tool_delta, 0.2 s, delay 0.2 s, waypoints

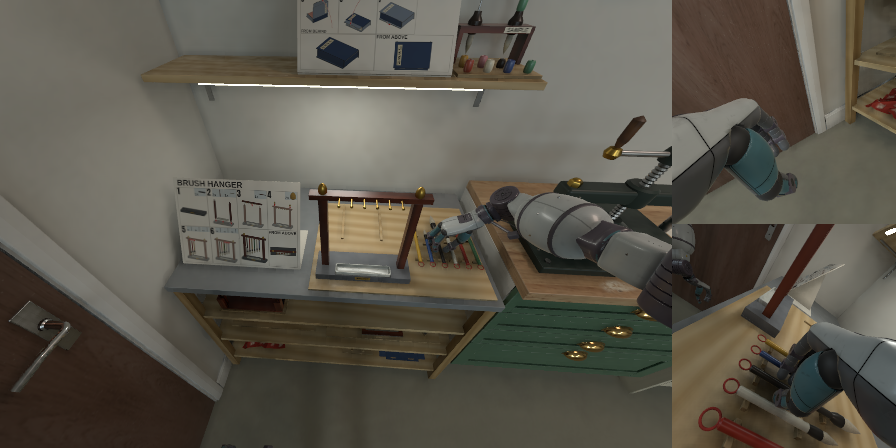R 380 702 601, -15 99 4, -99 -16 6, 17, tips 22 40 153, 30 77 154, 6 78 154. L -329 1173 75, -1 97 25, 97 7 -22, 40, tips 21 -27 153, 30 -88 154, 6 -88 155. Base. Camera 1538, 0 70 72, 100 0 0

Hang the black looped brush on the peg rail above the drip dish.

R500501501501500500496t500503500i500499500m500497500 L499500500500500500499t500500500i500500500m500500500 B500501500
